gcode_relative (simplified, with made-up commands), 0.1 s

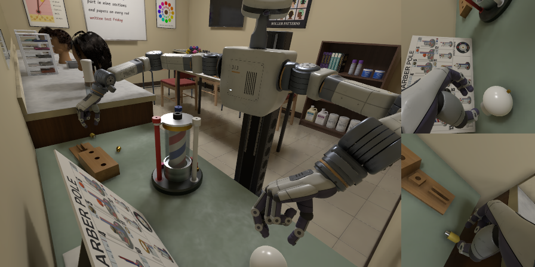R 595 -504 69, 0 0 -100, 100 -4 0, 17, tips 16 25 124, 15 69 126, 6 43 74, -10 40 66, -22 39 60. L 619 391 134, 36 13 -92, -33 94 1, 33, tips 15 -23 124, 23 -71 125, 6 -71 125, -10 -40 66, -21 -39 59. Base. Camera 932 446 470, -69 -58 -44, -66 75 5

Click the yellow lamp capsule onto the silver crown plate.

T1 G91 G1 X0.0 Y0.0 Z0.0 A0.0 B0.0 C0.0 S17.2
T2 G91 G1 X0.0 Y0.0 Z0.0 A0.0 B0.0 C0.0 S33.6
